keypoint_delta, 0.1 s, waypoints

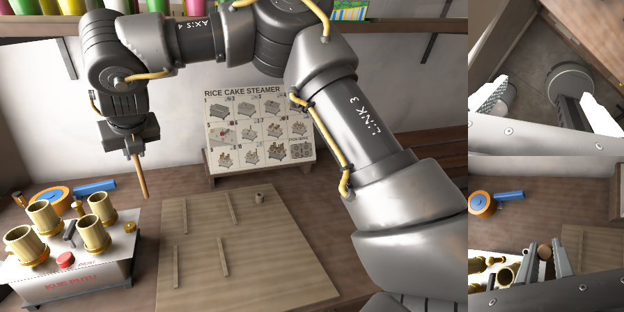R -243 272 454, -29 83 47, 85 0 52, 20. L -502 260 -57, 0 100 0, 76 0 65, 110. Base. Head -34 32. Camera 541, 0 52 85, 100 0 0

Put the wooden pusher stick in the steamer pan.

R431502475520498514486498492 L500500500501500499500500501 B500500500 E503501
